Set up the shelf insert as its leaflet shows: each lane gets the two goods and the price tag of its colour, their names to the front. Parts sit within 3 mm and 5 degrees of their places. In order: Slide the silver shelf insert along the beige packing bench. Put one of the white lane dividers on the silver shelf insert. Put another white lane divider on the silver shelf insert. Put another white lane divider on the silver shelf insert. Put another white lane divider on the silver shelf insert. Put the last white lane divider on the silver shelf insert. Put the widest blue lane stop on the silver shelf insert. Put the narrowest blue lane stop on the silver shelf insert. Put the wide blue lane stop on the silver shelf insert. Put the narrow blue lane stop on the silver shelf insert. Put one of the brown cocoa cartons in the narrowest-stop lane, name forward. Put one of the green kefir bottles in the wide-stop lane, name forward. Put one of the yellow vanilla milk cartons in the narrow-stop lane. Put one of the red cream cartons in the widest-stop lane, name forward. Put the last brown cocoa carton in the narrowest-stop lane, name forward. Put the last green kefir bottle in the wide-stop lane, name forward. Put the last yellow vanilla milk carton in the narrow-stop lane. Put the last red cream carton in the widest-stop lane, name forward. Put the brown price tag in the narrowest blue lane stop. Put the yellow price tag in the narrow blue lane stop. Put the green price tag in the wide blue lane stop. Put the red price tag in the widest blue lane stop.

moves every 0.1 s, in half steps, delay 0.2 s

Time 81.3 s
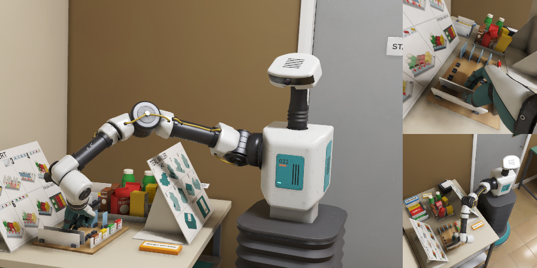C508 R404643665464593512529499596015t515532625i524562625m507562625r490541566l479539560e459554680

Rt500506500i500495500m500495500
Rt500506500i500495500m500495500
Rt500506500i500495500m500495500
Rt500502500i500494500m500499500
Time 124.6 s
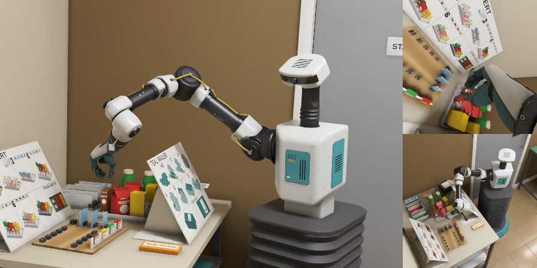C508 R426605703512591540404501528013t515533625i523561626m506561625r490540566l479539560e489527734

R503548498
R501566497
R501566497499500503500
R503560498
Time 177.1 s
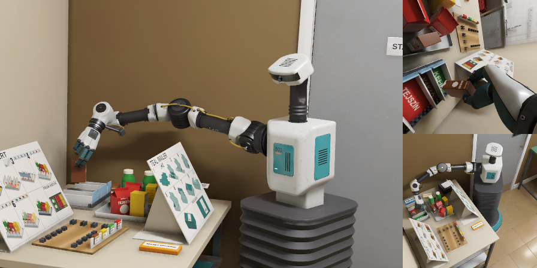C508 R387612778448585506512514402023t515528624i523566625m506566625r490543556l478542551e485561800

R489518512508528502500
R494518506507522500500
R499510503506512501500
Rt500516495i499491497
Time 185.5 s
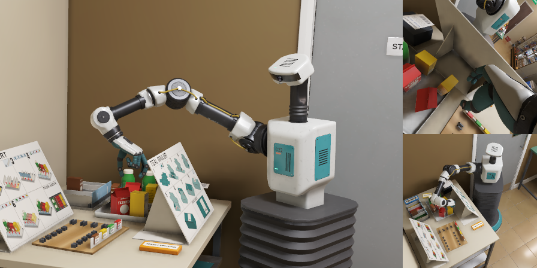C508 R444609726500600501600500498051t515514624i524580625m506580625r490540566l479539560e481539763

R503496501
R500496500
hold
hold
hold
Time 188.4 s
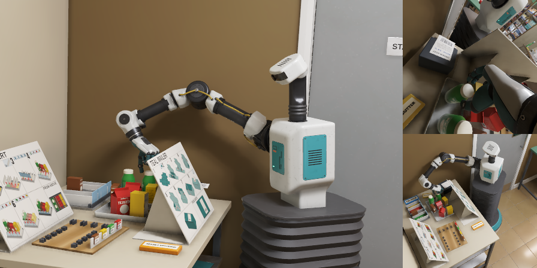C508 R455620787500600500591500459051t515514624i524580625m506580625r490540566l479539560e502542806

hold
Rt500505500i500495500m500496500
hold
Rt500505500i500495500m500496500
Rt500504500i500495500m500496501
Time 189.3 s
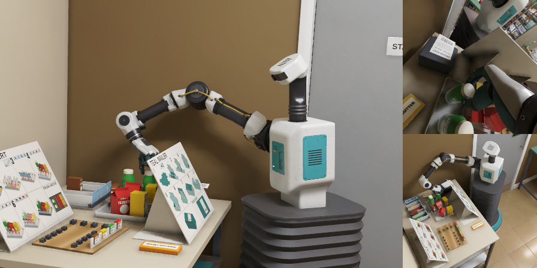C508 R455620787500600500591500459037t515520624i524572625m506574626r490540566l479539560e501543806

Rt500499500i500501500m500495500
Rt500506499i500499500m500499499
Rt501515497i499495499m500497498r500500497l500500498
Rt501517497i499494499m500496498l501500497
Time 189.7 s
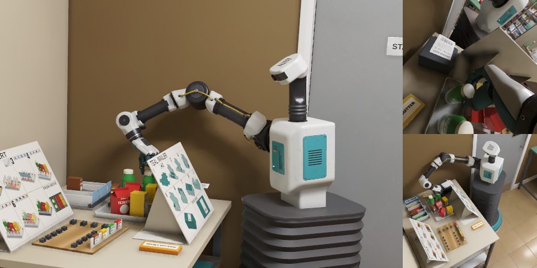C508 R455620786500600500591500459034t515520625i524570625m506569626r490540566l479539560e502543806

R504496500t501512498i499495499r500500497
Rt501512497i499494498m500494498r500500497l501501497
Rt501513497i499493498r500500497
Rm500493498r500500497l500500498
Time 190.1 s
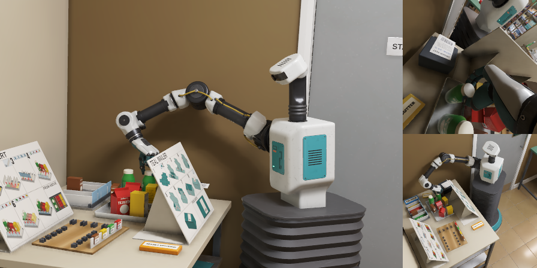C508 R455620787500600500591500459031t515523624i524570625m506570625r490540563l479539557e502543806

Rr500500497l500500498
Rt501514497l500500498
Rr500501497l500501498
R503486498t501515497l500501498
R506468498i499493499
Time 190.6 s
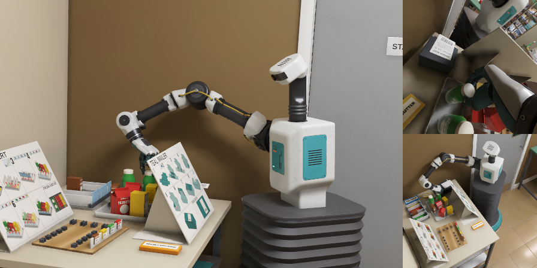C508 R455620787500600500591500459031t515523624i524569625m506570625r491540559l479540553e502543806

R506442498t502516496i499492498m499492497r499501499l500501499
R507418496t502518495i499491498m499491497
R507402496501500502500r499501499
R505396497m500491497r500501499
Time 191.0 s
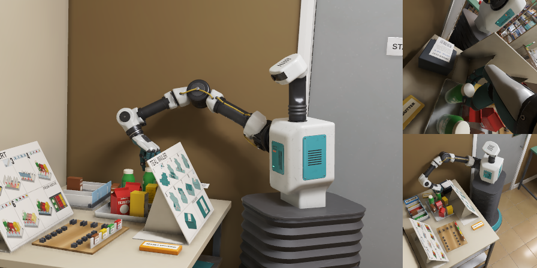C508 R455615787500600500591500459031t515524624i524570625m506570625r490541557l479541551e503540807

R504402500
R500412500
R500436500
R502468499
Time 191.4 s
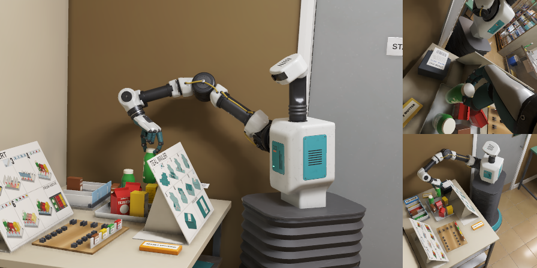C508 R456595786499600500591501459030t515524624i524569625m506570625r490542556l478541551e507533806

hold
hold
hold
hold
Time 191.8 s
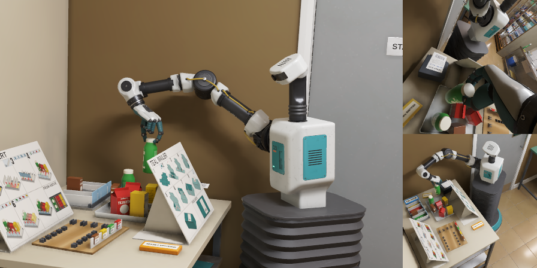C508 R455587787499600500591501459030t515524624i524569625m506570625r490542556l478541551e507531805

hold
R506496498
hold
Rt501517496r500501500
hold
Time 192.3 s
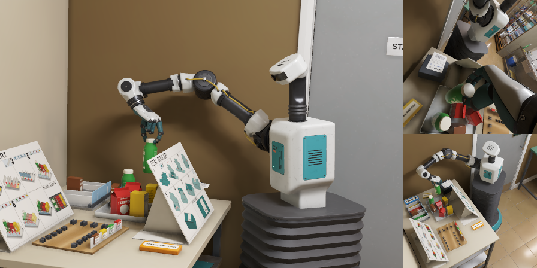C508 R455587787499600500591501459030t515524624i524569625m506570625r490542556l478541551e508531805

hold
B501501504
B502502515
B505505530
B508507544
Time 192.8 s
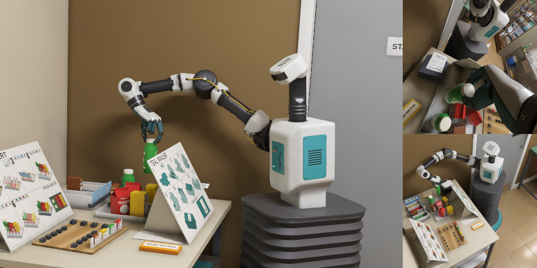C508 R455587786499600500592501460030t515524624i524569625m506570625r490543556l478541551e507531804

B510509556
B511511565
B511512570
R504494500500500500500 B511512570
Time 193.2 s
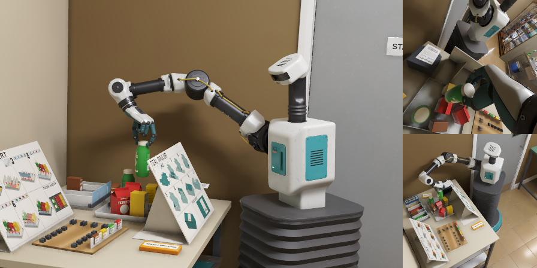C508 R448587765499600500596501471030t515524624i524569625m506569625r490543556l478541551e498531789

B511511566
B510510559
B508507548
B506505534
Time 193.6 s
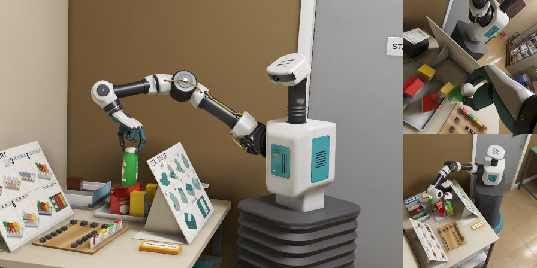C508 R442587723499600500600501494030t515524624i524569625m506569625r490543556l478541551e484531756

B503503518
hold
hold
hold
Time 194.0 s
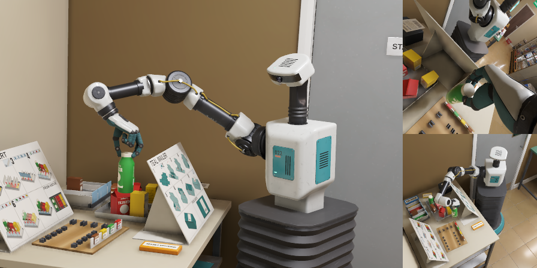C508 R442587707499600500600501503030t515524624i524569625m506570625r490543556l478541551e482531747

R503496498
Rt500517496
hold
hold
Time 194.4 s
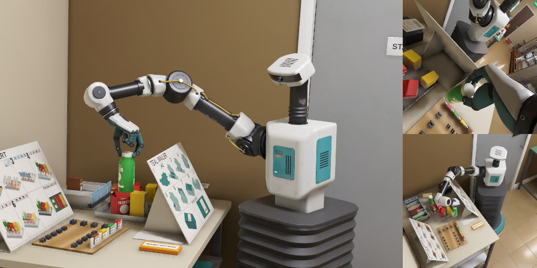C508 R443587708499600500600501503030t515524624i524569625m506570625r490543556l478541551e482531747

hold
R504510510499488503500
R501524516499476506500
R498530523499468506500
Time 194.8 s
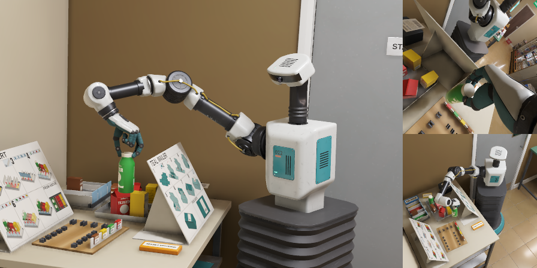C508 R442587708499600500600501503030t514524624i524569625m506570625r490543556l478541551e482531746

R493528526500464504500
R488526526499462503500
R485522529501460502500
R482518531501460502500
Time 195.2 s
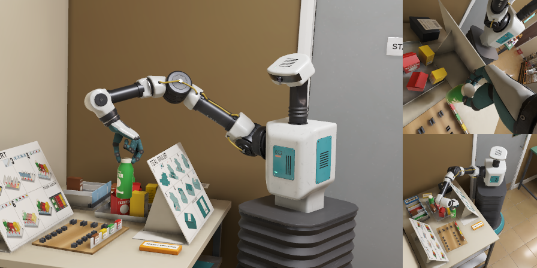C508 R441594712496600499597504524030t514524624i524569625m506570625r490543556l478541551e481532747

R479512530501462502500
R474508531501462502500
R471504533501460502500
R468500532503460501500
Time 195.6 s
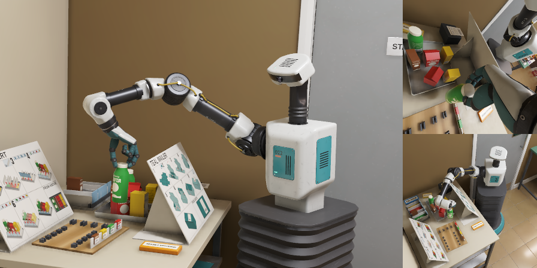C508 R436599718496600497586505550030t514524624i524569625m506570625r490543556l478541551e480533746

R465496534502462499500t502517496i499491498
R464494533502462499500
R464492533502460499500
R466488531503460501500
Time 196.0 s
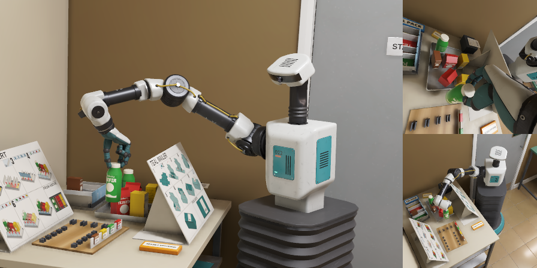C508 R429600725497600497569504573030t514524624i524569625m506570625r490543556l478541551e480535745

R463486531503462501500
R462484529503462501500
R461484528504462500500
R461482528504460500500
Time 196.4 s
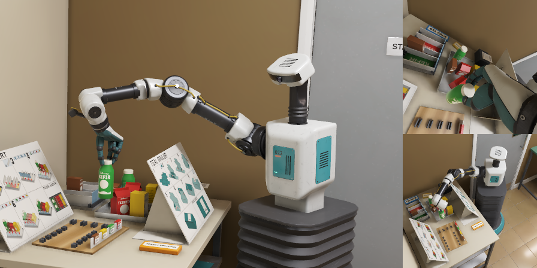C508 R420599731499600498545503589030t514524624i524569625m506569625r490543556l478541551e479536745

R460484530503460501500
R461484532501460502500
R460484535500462500500
R463484535500462500500t503518495
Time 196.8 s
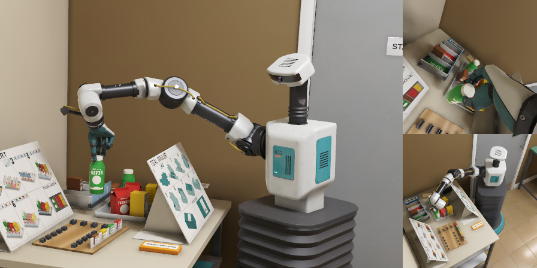C508 R411597738500600500518500598030t514524624i524569625m506569625r490543556l478541551e479536745

R463484538501462502500
R464484537501460502500
R464484540502460499500
R464486540502462499500
